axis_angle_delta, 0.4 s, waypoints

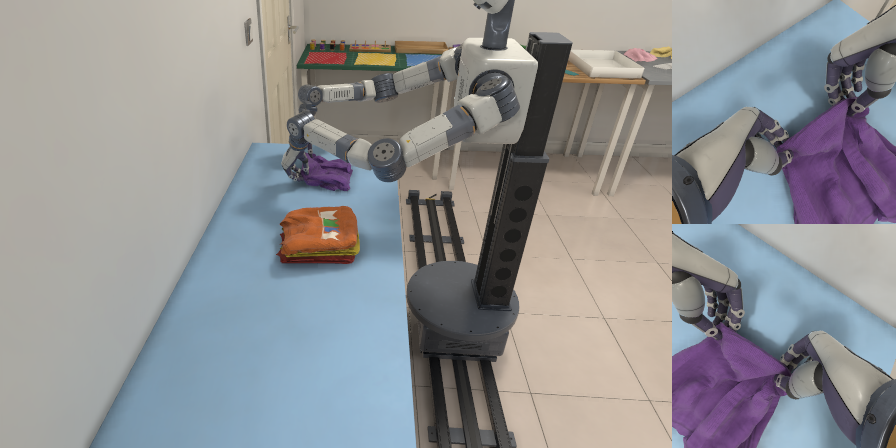R 637 -72 44, -45 24 -86, 89 19 -41, 4, tips 16 39 123, 20 58 126, 4 58 125, -13 53 122, -28 55 109. L 636 51 42, -44 -24 -87, -90 16 41, 4, tips 15 -39 123, 21 -58 125, 4 -58 125, -12 -52 122, -27 -55 109. Base. Camera 428 1546 816, 5 -83 -55, -100 -7 1

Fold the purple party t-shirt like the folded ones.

right position: 0.6 0.0 -0.7; rotation: -0.05 0.75 -0.66 0.8; gripper: 0.0; thumb: 0.1 1.2 -0.4; index: 0.0 -1.0 -0.3; middle: 0.0 -0.3 -0.1; ring: 0.0 0.0 0.0; little: 0.0 -0.1 0.0
left position: 0.7 0.1 -0.7; rotation: -0.17 0.86 0.48 0.9; gripper: 0.0; thumb: 0.2 -1.2 -0.4; index: -0.1 0.9 -0.3; middle: 0.0 0.3 -0.2; ring: 0.0 0.0 0.0; little: 0.0 0.0 0.0
base: 0.0 0.0 0.0
